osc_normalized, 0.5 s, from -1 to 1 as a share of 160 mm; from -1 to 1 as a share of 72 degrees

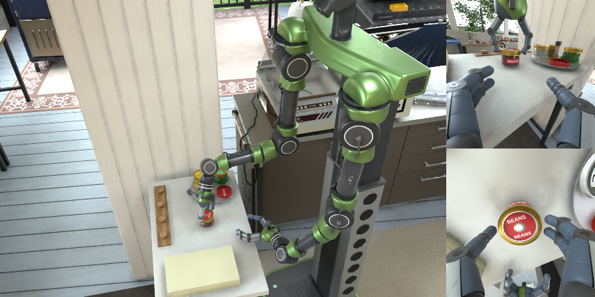R 475 -196 921, 1 -1 -100, -61 -79 1, 79, tips 0 -49 145, 12 47 146, -12 47 146. L 331 -93 898, 68 -74 -1, -74 -68 -2, 88, tips 0 53 145, 12 -52 147, -12 -52 147. Base. Camera 764 1060 2336, -23 -74 -63, -94 33 -5

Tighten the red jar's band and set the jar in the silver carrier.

[-0.006, 0.000, -0.004, -0.005, -0.002, 0.721, -0.25, 0.000, 0.011, 0.007, 0.000, 0.000, 0.000, 0.000, 0.000, 0.000, 0.000, 0.000, 0.000, 0.000, 0.000, 0.000, -0.40, 0.000, 0.000, 0.000, 0.000, 0.000, 0.000, 0.000, 0.000, 0.000, 0.000, 0.000, 0.000]
